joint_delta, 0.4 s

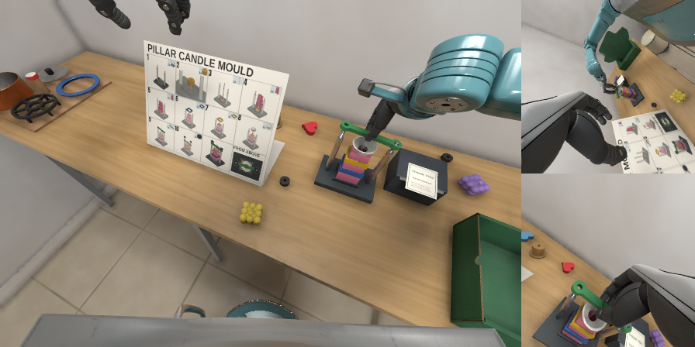R joints 105 55 -97 124 56 -84 99, 503 -236 190, 5 11 -99, 90 -44 -1, 11, tips 15 33 125, 21 58 125, 4 60 125. L joints 97 43 -40 108 102 -92 -34, 451 152 419, 46 -3 -89, 7 100 0, 54, tips 15 -12 124, 21 -81 125, 4 -82 125. Torso joints 296. Base. Head 2 54. Camera 145 2 521, 58 2 -81, 3 -100 0

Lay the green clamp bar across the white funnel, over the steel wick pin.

R507454488475509449480489t501515495i500492497m500494497 L501500500500500500501500t500500500i500500500m500500500 B500500500
